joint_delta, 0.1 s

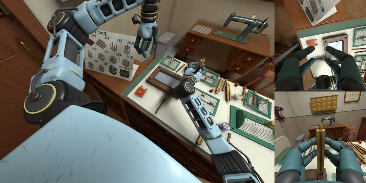R joints 40 6 -59 88 142 63 -13, 641 17 167, 99 0 -10, 0 -100 -9, 12, tips 19 -12 130, 19 16 131, -19 15 131, -19 -13 130. L joints 101 56 -79 100 100 -108 -145, 463 262 260, 0 0 -100, 98 -19 0, 26, tips 19 21 131, 19 -22 131, -19 -21 131, -19 21 131. Torso joints 714. Base. Head 37 57. Camera 109 44 540, 43 33 -84, 61 -79 0

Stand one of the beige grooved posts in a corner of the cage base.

R496504496498494492505488t500530481i500455465m500456465r500542466 L500500500500500500500499t500499500i500500500m500500500r500500500 B500500500 E500500
